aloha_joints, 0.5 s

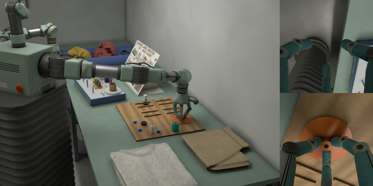R joints 77 66 -94 40 -107 88 -8, 446 -694 28, 2 -2 -100, -70 71 -2, 19, tips 0 -18 146, 16 9 146, -14 9 146. L joints 91 37 -88 73 -127 113 -16, 596 271 156, 0 0 -100, 96 -26 0, 61, tips 0 39 146, 33 -19 146, -34 -19 146. Torso joints 369. Base. Camera -1123 -1146 866, 84 38 -40, 41 -91 0
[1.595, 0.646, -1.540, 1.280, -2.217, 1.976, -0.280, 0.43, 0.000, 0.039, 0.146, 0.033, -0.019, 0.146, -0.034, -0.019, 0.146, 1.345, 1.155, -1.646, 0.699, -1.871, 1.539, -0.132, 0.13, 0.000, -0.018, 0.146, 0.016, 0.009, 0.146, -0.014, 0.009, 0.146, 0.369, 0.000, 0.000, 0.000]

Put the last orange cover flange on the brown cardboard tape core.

[1.595, 0.647, -1.540, 1.282, -2.217, 1.976, -0.280, 0.44, 0.000, 0.039, 0.146, 0.034, -0.019, 0.146, -0.034, -0.019, 0.146, 1.433, 1.186, -1.670, 0.754, -1.930, 1.614, -0.131, 0.03, 0.000, -0.007, 0.142, 0.005, 0.003, 0.141, -0.002, 0.001, 0.139, 0.369, 0.000, 0.000, 0.000]
